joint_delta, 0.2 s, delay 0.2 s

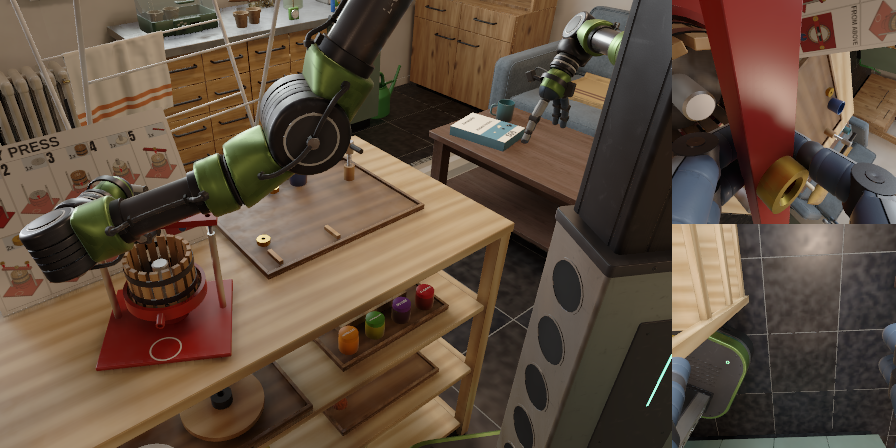R joints 7 28 56 33 -106 53, 595 -223 144, 5 2 -100, 52 -85 1, 126, tips 0 -75 146, 12 74 147, -12 74 147. L joints 96 26 49 81 -109 78, 233 671 205, 68 -26 -68, 69 -10 72, 0, tips 0 2 141, 12 -2 143, -12 -4 144. Torso joints 816. Base. Camera -570 470 718, 82 -12 -56, -15 -99 0

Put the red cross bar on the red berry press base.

L500503490496502492500t500487492i500513493m500515492 B500500500
